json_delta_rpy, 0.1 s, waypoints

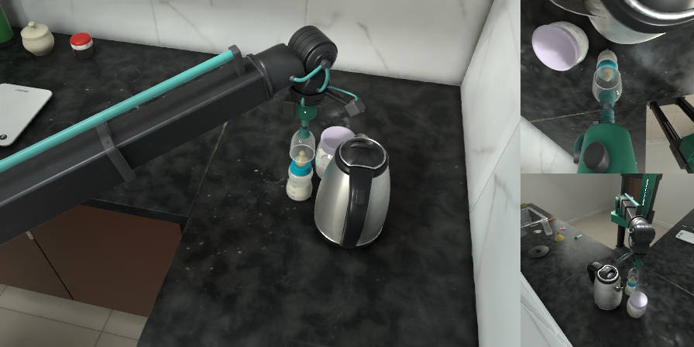R 778 620 180, -1 0 -100, 0 -100 0, 0. Camera 855 -66 830, -16 65 -75, 97 23 -1

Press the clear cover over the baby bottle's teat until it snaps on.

{"arm": {"position": {"x": -0.2, "y": 0.0, "z": -31.6}, "rotation": {"roll": -0.3, "pitch": -0.6, "yaw": 0.0}}}
